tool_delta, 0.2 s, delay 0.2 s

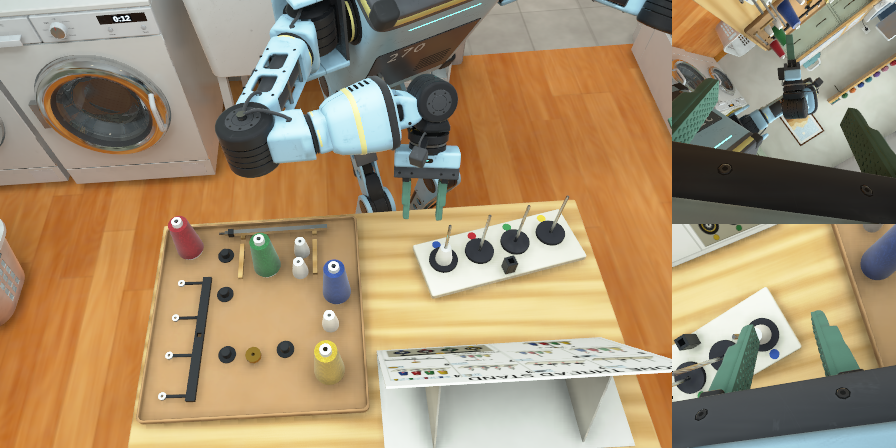R 109 830 578, -5 86 -51, -100 -1 9, 48. L 541 689 645, -91 37 -15, -19 -73 -65, 110. Base. Camera 1008, -5 83 56, 100 6 0

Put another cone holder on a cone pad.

R503594545487499522500 L501499501500500500500 B500500500
